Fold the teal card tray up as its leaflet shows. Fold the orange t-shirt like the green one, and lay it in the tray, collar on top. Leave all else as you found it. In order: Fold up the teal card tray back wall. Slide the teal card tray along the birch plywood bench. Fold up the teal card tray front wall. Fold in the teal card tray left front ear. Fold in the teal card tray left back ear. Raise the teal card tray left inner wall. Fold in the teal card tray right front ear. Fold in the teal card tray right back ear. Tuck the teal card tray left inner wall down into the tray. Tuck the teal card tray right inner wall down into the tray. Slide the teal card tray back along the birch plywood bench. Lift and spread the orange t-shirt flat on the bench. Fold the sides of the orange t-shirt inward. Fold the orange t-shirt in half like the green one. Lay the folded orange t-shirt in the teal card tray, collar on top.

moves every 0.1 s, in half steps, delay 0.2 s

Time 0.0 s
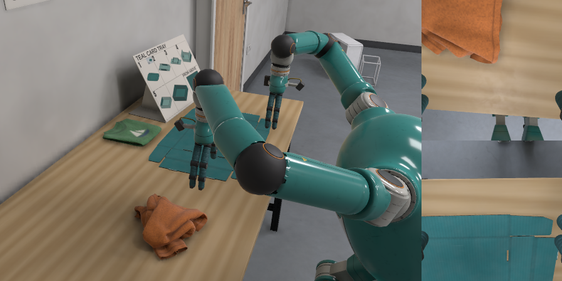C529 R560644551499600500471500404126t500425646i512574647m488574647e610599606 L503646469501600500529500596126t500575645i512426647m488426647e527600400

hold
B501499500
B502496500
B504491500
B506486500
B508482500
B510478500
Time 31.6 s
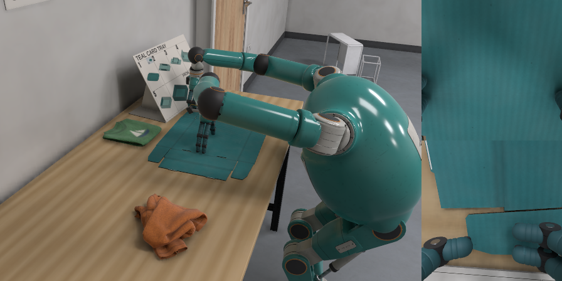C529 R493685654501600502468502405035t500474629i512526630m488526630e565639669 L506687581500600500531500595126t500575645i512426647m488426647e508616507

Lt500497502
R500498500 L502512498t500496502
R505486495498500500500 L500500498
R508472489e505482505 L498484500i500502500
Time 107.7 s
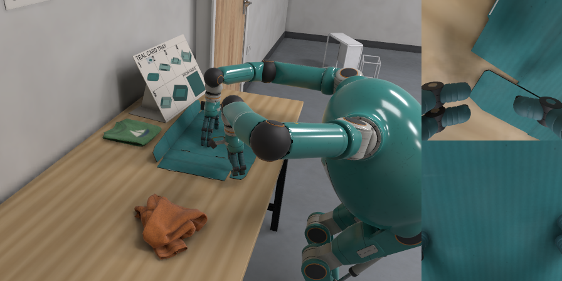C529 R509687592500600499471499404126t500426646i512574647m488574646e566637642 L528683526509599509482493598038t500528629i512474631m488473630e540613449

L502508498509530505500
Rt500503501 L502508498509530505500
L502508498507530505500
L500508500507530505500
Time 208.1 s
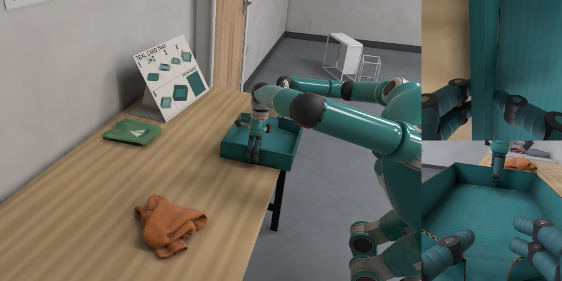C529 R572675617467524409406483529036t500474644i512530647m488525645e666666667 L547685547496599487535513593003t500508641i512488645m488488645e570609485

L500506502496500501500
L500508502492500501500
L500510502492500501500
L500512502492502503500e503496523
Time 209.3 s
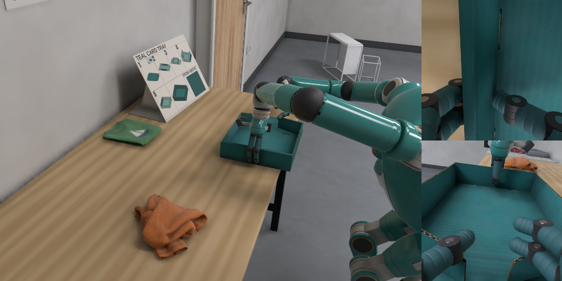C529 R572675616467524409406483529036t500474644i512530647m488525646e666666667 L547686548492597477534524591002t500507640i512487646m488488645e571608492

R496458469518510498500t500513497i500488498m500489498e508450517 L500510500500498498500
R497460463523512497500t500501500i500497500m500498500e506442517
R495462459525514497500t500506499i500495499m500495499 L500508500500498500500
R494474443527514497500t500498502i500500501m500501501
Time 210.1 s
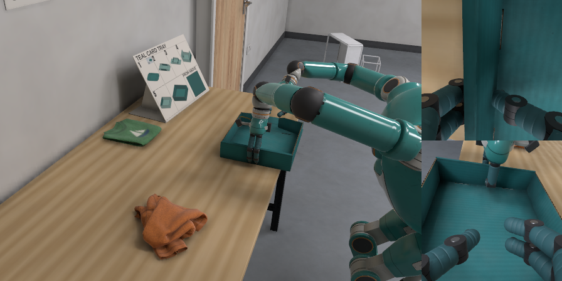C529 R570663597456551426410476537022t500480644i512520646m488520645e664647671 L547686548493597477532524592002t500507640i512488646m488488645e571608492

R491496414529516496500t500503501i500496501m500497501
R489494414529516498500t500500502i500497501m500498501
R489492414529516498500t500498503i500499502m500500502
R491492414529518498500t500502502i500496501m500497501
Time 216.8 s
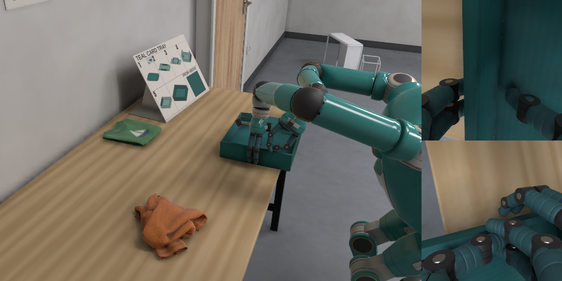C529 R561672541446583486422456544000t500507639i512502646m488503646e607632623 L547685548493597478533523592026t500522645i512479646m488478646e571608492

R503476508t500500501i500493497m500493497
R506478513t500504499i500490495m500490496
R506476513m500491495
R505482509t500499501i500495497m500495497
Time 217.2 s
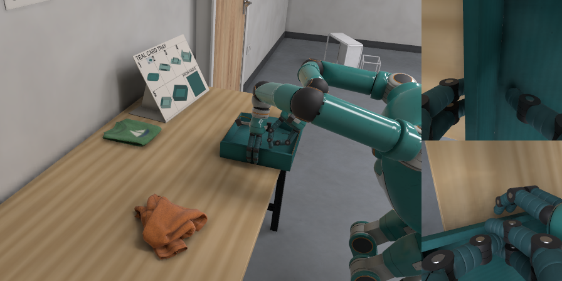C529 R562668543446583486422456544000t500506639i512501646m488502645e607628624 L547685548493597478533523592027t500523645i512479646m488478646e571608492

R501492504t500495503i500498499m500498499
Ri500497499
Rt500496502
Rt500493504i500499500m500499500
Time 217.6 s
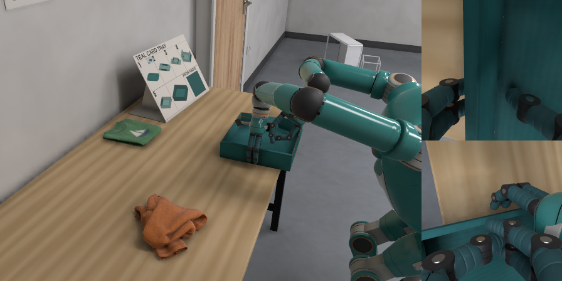C529 R563665544446583486422456544000t500505640i512501646m488502646e608627626 L547685548493597478533523592027t500523645i512479646m488478646e571608492

Rt500491504i500502501m500502501
Rt500489504i500503501m500503501
Ri500503501m500504501 Lt500503501
Rt500491504m500503501
Rt500492504i500502501m500503501
R501498508502496500500i500503501 L500500500
R506490531508486499500t500492503 L502484502502498498500
R509484554514476500500 L501466504504498499500t500503501
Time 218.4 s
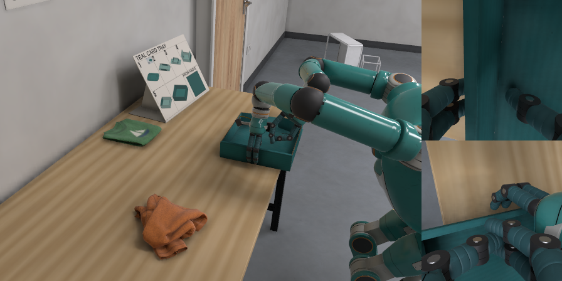C529 R563665544446583486422456544000t500503639i512501646m488502646e608627626 L547685548493597478533523592027t500523645i512479646m488478646e571608492

R510480562518470500500 L501456506506500499500t500499500
R510482562518470498500t500492504i500504502m500504502 L503456506506500499500
R508486560516470498500t500492503i500505502m500505502 L503458506506498499500t500498499
R508490558516470498500e536486547 L501458506506500499500
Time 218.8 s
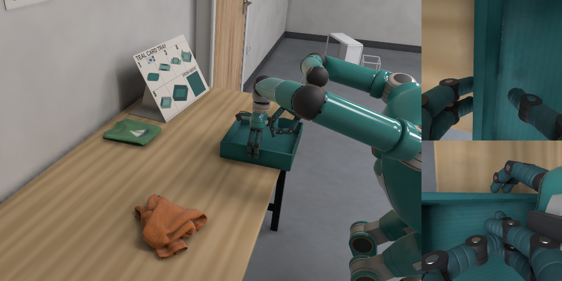C529 R564662554448584486416453527000t500502638i512501646m488502646e613624634 L547679549494598481532520592029t500525646i512479646m488478646e571605490

R508492558516470498500t500491503e536486545 L501458506506500497500
R508494558516470498500i500506502m500506502e537494543 L503462506506496497500t500502500i500497500m500498500
R509498556516470500500t500488504i500509503m500508503e539498541 L503476506506490499500
R509498556514470500500t500483505i500515504m500514504e539496538 L501488506506484501500t500504500i500495500m500496500
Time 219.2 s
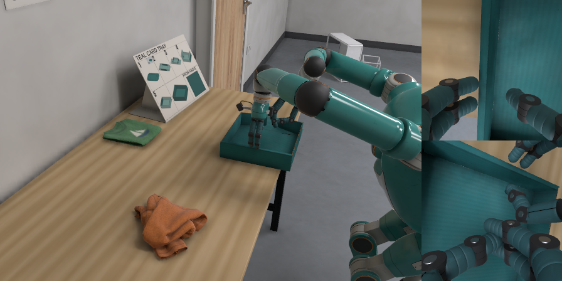C529 R566659567452586485413452501000t500501638i512500646m488501645e621622645 L548670550496599485532515593028t500523645i512479646m488478646e573602488

R509500554514470498500t500480505i500518504m500517504 L501494508506480501500
R509500554514468498500m500511501 L503492510506480501500t500505500i500495500m500495500
R507500553514468500500t500492502i500508500m500507500 L504492513506480501500t500503500
R507500553514468500500t500495501i500506499m500505499 L506492513504480501500t500505500i500495500m500495500
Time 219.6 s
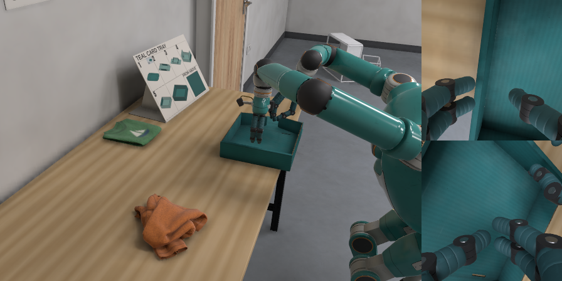C529 R568658579456588485415453476007t500487642i512512649m488512649e630621653 L548666552497599490522511597035t500527646i512475646m488475646e573600487

R507502551514470500500t500497501i500503498 L506492515504480501500t500503500
R507500551514470500500t500496501i500504499m500505499 L506492517506480499500t500505500i500495500m500495500
R507500551514468500500i500503499m500503499 L506494519506482499500t500503500
R508500549512468500500t500496501i500505499m500504499 L506494519506482499500t500505500i500495500m500495500
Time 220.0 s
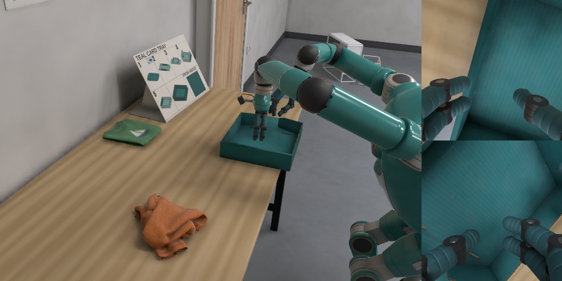C529 R570659590459590484424457452023t500479644i512520648m488519648e638622659 L549664555498600493507507600044t500531646i512470646m488470646e574599488

R506500547512468500500 L507494521504480499500
R506500545512468500500t500496501i500505500m500505500 L507494521504480501500t500505500i500495500m500495500
R506500545512468500500i500503500e527492512 L507494521504480501500e506490513
R506500543512468500500t500495501i500504500m500505500 L507494521506480499500t500504500i500495500m500495500
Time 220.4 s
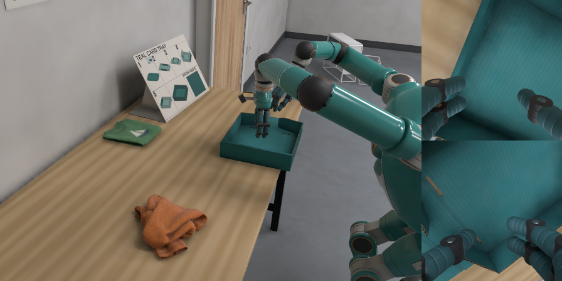C529 R572659601463591484438462431031t500475645i512524647m488523647e645622663 L551663559500600497492503600053t500536646i512465646m488465646e574599490

R505500541512468500500 L507494523506480499500t500503500
R505500539512468500500t500495500i500505499m500505499 L507496523504482499500t500505500i500495500m500495500
R505502541510468501500i500504500 L509496525504482497500
R506504543510468501500t500496500i500505500m500505500 L508496527504480497500t500505500i500496500m500495500
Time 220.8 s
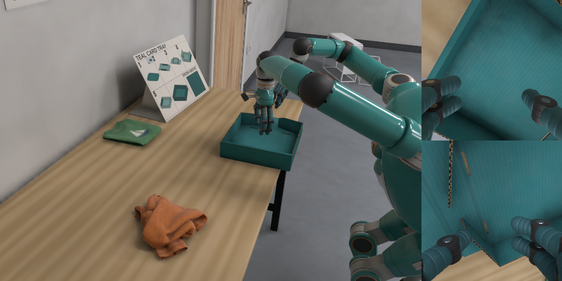C529 R573659611467593484457470415040t500471646i512528647m488528647e651621666 L552661564500600500477500597062t500540646i512460646m488461646e575598493

R506506543510468499500t500496500i500504500m500504500 L508498527504480499500
R505508541510468499500 L508498527504480499500
R505510537510466499500 L508498527504480497500m500499500
R505512535510466499500 L510498530506480497500
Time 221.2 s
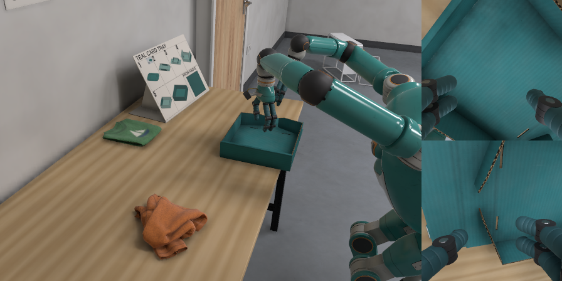C529 R575660620471594483479477405049t500466646i512533647m488533647e655621667 L554661570502600504463497593072t500545646i512456646m488456646e576598497

R503512535508468501500 L512500532506482499500
R504512533508468501500 L510498532504482499500
R504514529508468501500 L510498530504480497500
R503516525508466501500 L510502532504480497500
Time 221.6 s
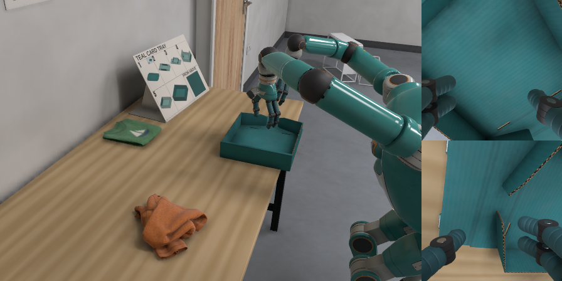C529 R576662628475595483503483401053t500465645i512534647m488534647e658622669 L556660576503600508449495586073t500546646i512456646m488455646e577598500

R503514521508466499500e502498500 L510502532504480497500
R504514517506468499500 L512502534504480497500
R502514512506468501500 L510502534504482497500
R503516510506466501500 L512502534505482495500
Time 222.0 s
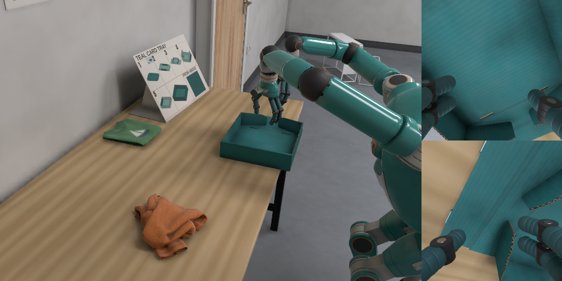C529 R577665634479596483528489405053t500465645i512534647m488534647e659623669 L559660583504599511437494577073t500546646i512456646m488455646e578598505

R503518508506466501500 L512504534505480495500
R501520508506468501500 L511504536503480496500
R501520508506468501500 L511504536503482496500
R501520506506468501500 L513504538505482495500
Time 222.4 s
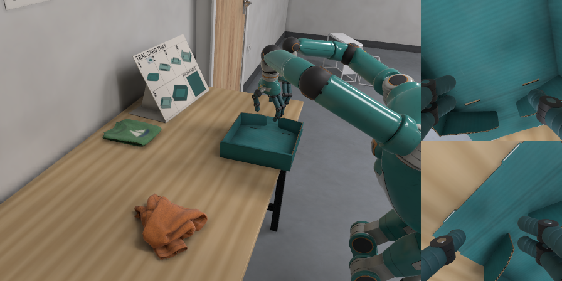C529 R578669636483597483551494414053t500464645i512534647m488534647e659624669 L561661591506599515426494567073t500546646i512456646m488455646e579599510

R501518504504466501500 L513504538505480495500
R501518504504466499500 L511504538505480495500
R501516504504468499500 L511504538505480495500
R500514502504468501500 L513506538503482494500
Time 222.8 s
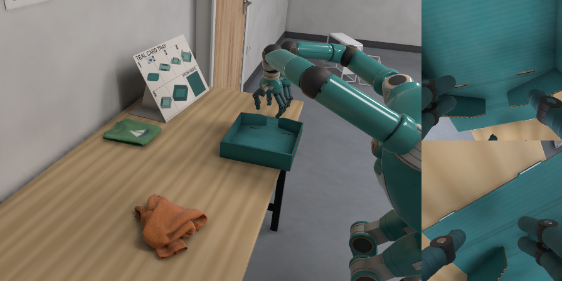C529 R578673638487598483571497429053t500465645i512534647m488534647e657627669 L564662599507598518417496555073t500546646i512456646m488455646e582601517

R500512502504466501500 L513504538503482494500
R500510502502466500500 L513504540505480495500
R500508500502468500500e494498499 L513506540505480495500
R500506500502472500500 L513506536503484496500e522504531
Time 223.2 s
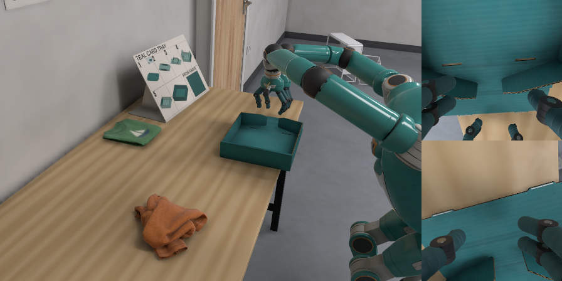C529 R578676638491598483586499449053t500464645i512534647m488534647e655629668 L567663607508597522410498543073t500546646i512456646m488455646e585604524

R500502500502484500500 L507502521e515500520
L501498506502498500500
hold
hold
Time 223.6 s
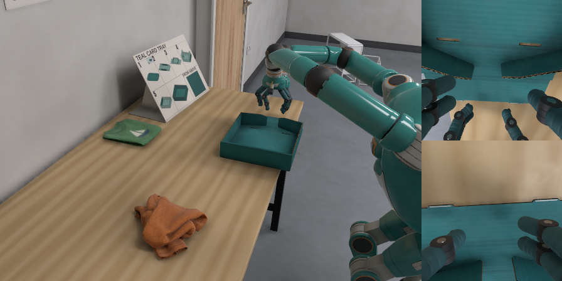C529 R578677638495598483594500467053t500464645i512534647m488534647e654628668 L569663615508597524405500532073t500546646i512456646m488455646e588605530

hold
hold
R500498500 L502498500
hold
L502498500
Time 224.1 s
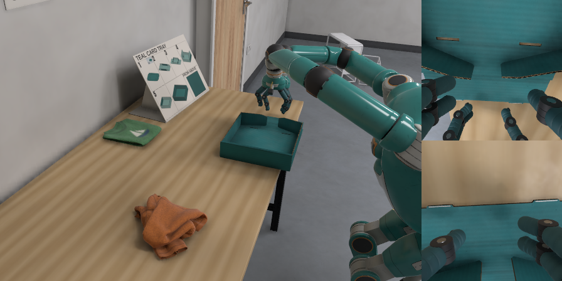C529 R578678638495598483594499467053t500464645i512534647m488534647e654628668 L569664615509596525405500532073t500546646i512456646m488455646e588605529

hold
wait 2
Rt500497501i500503501m500503501
Rt500486504i500514503m500514503
Rt500472503i500524503m500524503
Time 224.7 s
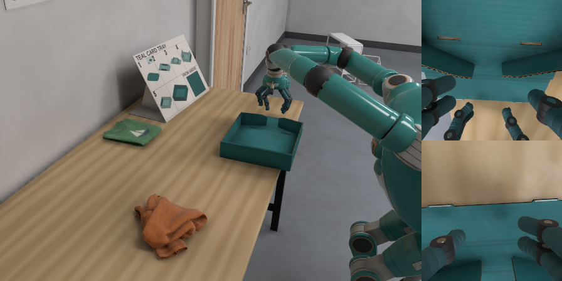C529 R578677638495598483594500467053t500464645i512534647m488534647e654628668 L570663615509596525405500532073t500546646i512456646m488455646e588605529

Rt500468500i500533500m500533500
Rt500473497i500524498m500524498
Rt500484496i500517497m500517497
Rt500492497
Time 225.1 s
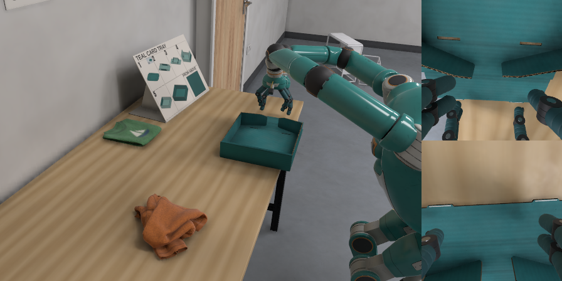C529 R578677638495598483594499467109t500435649i512562650m488562650e654628668 L570663615509596525405500532073t500546646i512456646m488455646e588605529

hold
Rt500499500i500502499m500502499
R500510500 L505508511
R500522498502500500500t500501500 L510520528498500500500
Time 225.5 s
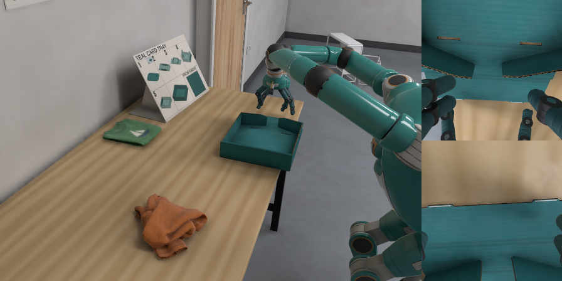C529 R578677638495598483594499467126t500424645i512573647m488573647e654628668 L570663615509596525405500532073t500546646i512456646m488455646e588605529

R502532498504498499500t500501500 L515526538
R502532498504500499500 L517528539498500502500
R500526498504500499500 L514536530496500501500
R500518498 L509544523496500501500
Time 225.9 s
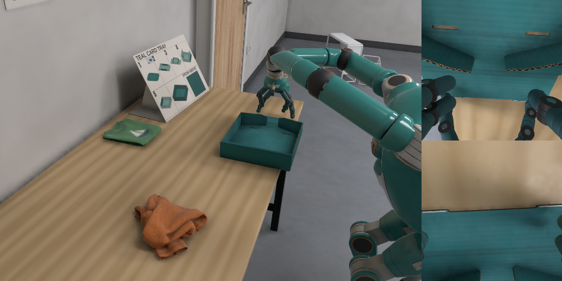C529 R579683638495599485595500468126t500425645i512574647m488574647e654629668 L572667620509597524405501532073t500546646i512456646m488455646e592609535

R500516498 L502540514
R500514500 L499526504
R500510500 L500516500
L500514498
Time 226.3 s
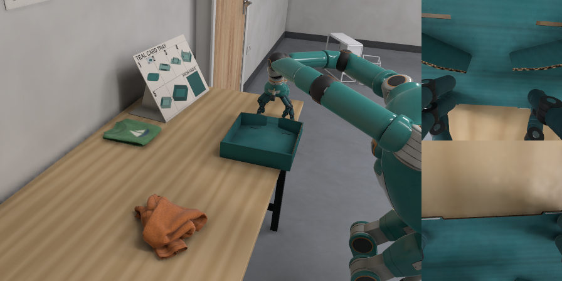C529 R579686638496599486595500467126t500425645i512575646m488574647e653631668 L574676624508597521405501532073t500546646i512456646m488455646e597617542

L497512492498500500500
Ri500499501 L492508483496500501500
L489506476496500501500
Ri500498501 L491506475496500501500
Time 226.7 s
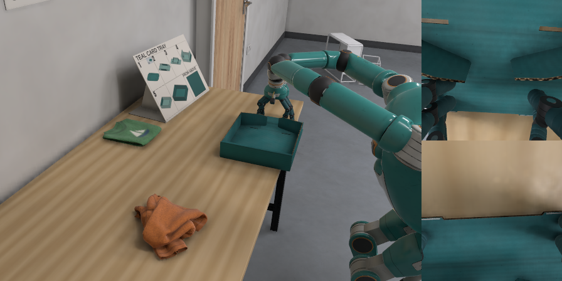C529 R579686638496599487595500467126t500425645i512575646m488574647e653631668 L574678623508598521405501532073t500546646i512456646m488455646e596618541

L491506475496500501500
L491506475496500501500
L491506475494500501500
L491510477492500503500
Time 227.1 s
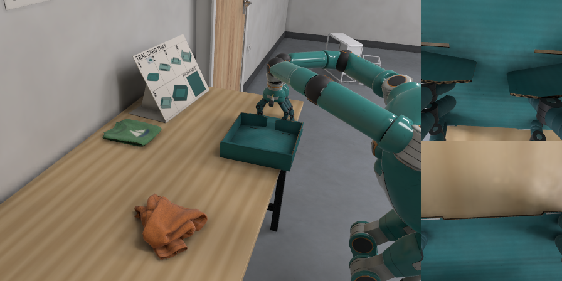C529 R579686638496599487595500467126t500425645i512575646m488574647e653631668 L572680617506598518405500532073t500546646i512456646m488455646e592615537

Ri500497501 L491512477492500503500
L491512477492500503500
L491512475492500503500
L493512477490500503500i500499500
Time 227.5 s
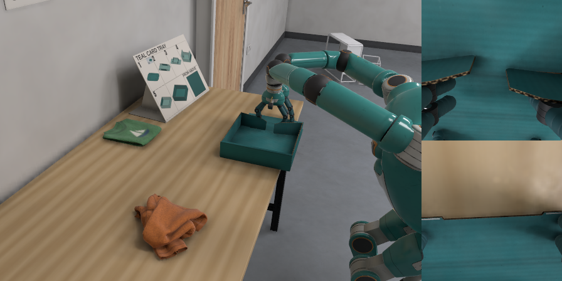C529 R579686638496599487595500467126t500425645i512575646m488574647e653631668 L570682612505599512405500532073t500546646i512456646m488455646e589614534

L492510481490500503500
L494508485492500503500i500499501
Rt500501500 L496508487492500503500
L495506489492500503500
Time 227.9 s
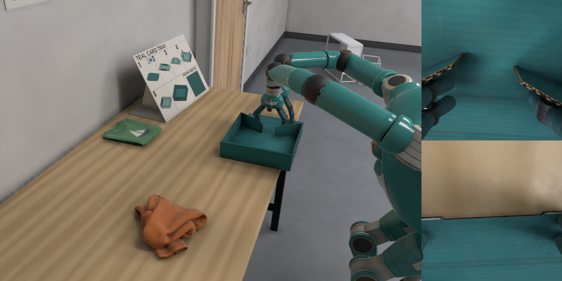C529 R579686638496599487595500467126t500425645i512575646m488574647e653631668 L568684607502600505405500532073t500546646i512455646m488455646e589613534

Ri500496502 L497508494494500501500
Rt500501501 L498512498
L498514500
L498512500
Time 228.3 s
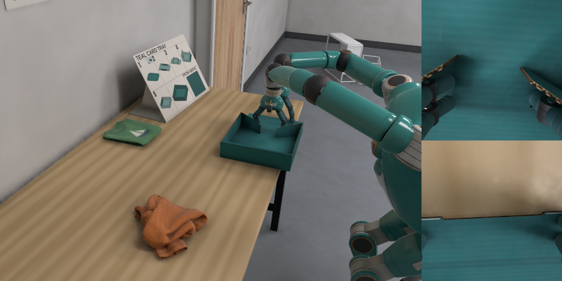C529 R579686638496599487595500467126t500425645i512575646m488574647e653631668 L568686605501600500405501532074t500546646i512455647m488455646e589614535

L500510500i500501500
L500510500i500501500
Ri500496501
hold
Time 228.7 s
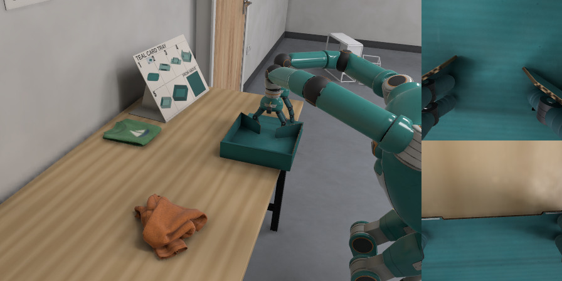C529 R579686638496599487595500467126t500425646i512574647m488574647e653631668 L568687605501600500405501532074t500546646i512455647m488455646e589615535

Rt500503500i500495501m500498500
R500502500t500509503i500492503m500493502
R500492500t500523506i500482505m500482505
R500482500t500538506i500470506m500472506
R500476500t500536503i500472504m500473504 Li500501500
R504482499501500504500t500526499i500480501m500480501
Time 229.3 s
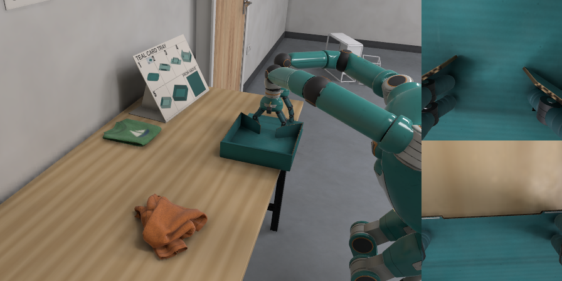C529 R579686638496599487595500467119t500432648i512569648m488568648e653631668 L568687605501600500405501532074t500546646i512455646m488455646e589615535

R513492496505498507500t500514497i500488499m500488499
R517498494507498509500t500471494i500519494m500520494
R517498492507498509500t500473495i500518495m500519495 Lm500500501
R519500492507498509500t500480496i500513496m500514496
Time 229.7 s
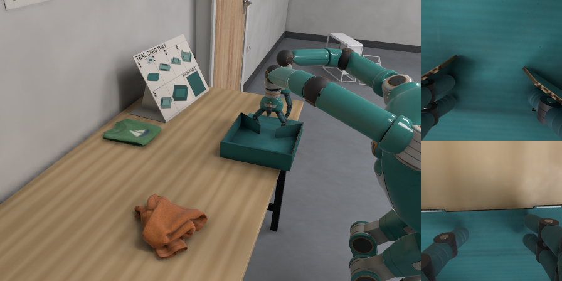C529 R580682637493599488595503468054t500469650i512540652m488540652e655629668 L568687605501600500405501532074t500546645i512455646m488455646e589615535

R519500492507498509500t500498498m500502498 Lt500501500
R519500492507498509500t500505499i500498499m500494499 L498508500500500502500
R517500492507496509500t500506499i500495499m500496499
R519500492507498509500t500505500m500491500
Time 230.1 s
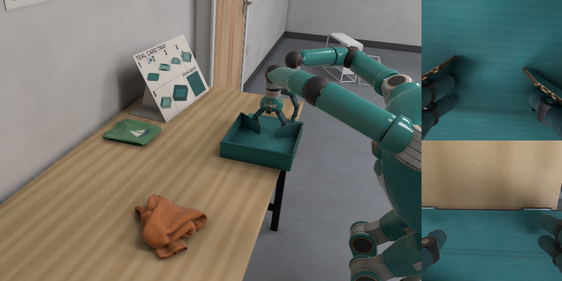C529 R584682635486599494595511470094t500445646i512555647m488556647e661627670 L568687605501600500405501532074t500546645i512455646m488455647e589615535

R519500492507498509500t500503500i500494500m500494500 Li500501501
R519500490507498509500t500507497i500494500m500494499
R517500492507498509500t500507496i500493499m500494498
R517500492507498509500t500508494i500489491m500493494
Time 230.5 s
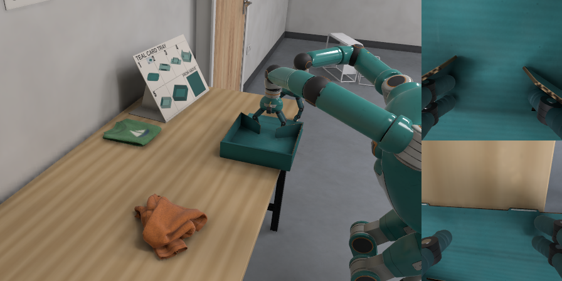C529 R588681634479598499594520472081t500450646i512550646m488548647e666626671 L567687605501600500405501532074t500546646i512455646m488455647e589615535

R519500492507498507500t500507492i500493494m500492491 Li500501500
R519500492507496507500t500506492i500493491m500495493
R517500492507496509500t500504494i500495492m500495492
R517500492507498509500t500508493i500491491m500496493 Lt500499500
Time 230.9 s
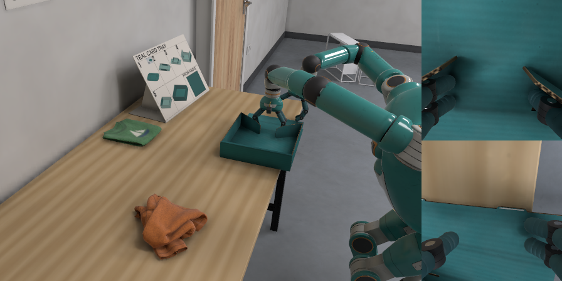C529 R592681632473596504593527475062t500460639i512538640m488539641e671624672 L567687605501600500405501532074t500546646i512455647m488455647e589615535

R519500492507498509500i500496494m500496493
R517504494507498507500i500496497m500496496
R513508496505498505500t500497500m500496498
R511512495503498504500t500498500i500498500
